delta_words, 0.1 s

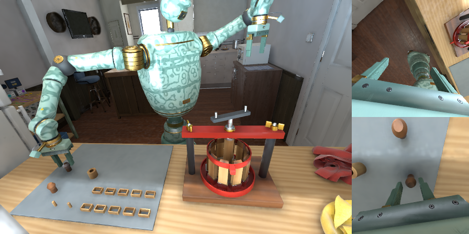R -563 490 550, 0 100 1, -99 1 -11, 43. L 386 116 839, 0 100 0, -80 0 -60, 110. Base. Camera 543, -4 47 88, 100 9 0

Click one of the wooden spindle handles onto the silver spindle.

R down 25 tipaway 0 L right 0 B500500500
